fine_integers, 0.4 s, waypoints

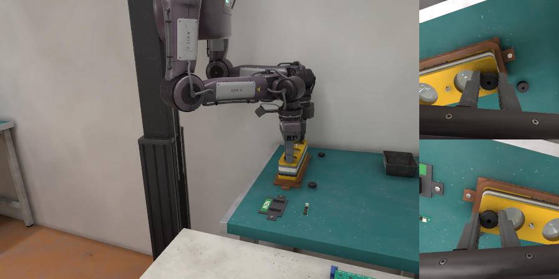R 318 -73 87, 0 0 -100, -9 100 0, 24. L 362 129 88, 0 0 -100, 56 83 0, 23. Base. Camera 278 -992 446, -21 93 -31, 98 20 -5
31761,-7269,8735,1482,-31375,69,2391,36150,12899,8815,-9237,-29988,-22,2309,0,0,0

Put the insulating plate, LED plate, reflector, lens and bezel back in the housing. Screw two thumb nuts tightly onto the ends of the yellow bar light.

31663,-7204,8775,1191,-31374,69,3609,36152,12877,8855,-9369,-29954,-22,3647,7,10,1
